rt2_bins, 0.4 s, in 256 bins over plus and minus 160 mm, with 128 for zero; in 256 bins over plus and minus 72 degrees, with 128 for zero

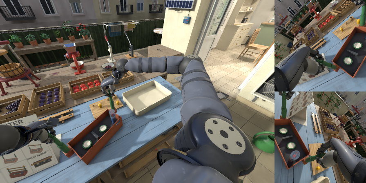R 572 -289 241, 0 -1 -100, 78 63 -1, 9, tips 14 32 124, 23 53 125, 6 58 125, -10 40 59, -21 41 53. L 516 45 243, 0 0 -100, -97 26 0, 6, tips 16 -36 124, 24 -63 126, 6 -51 124, -9 -40 58, -21 -40 53. Base. Head -46 40. Camera 109 -61 682, 53 -55 -65, -72 -69 0

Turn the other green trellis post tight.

0 128 128 128 128 128 72 255 127 123 130 129 130 129 128 129 129 127 129 126 128 129 126 128 129 128 128 128 75 255 128 127 128 127 130 127 128 128 129 127 128 127 128 128 127 128 128 128 128 128
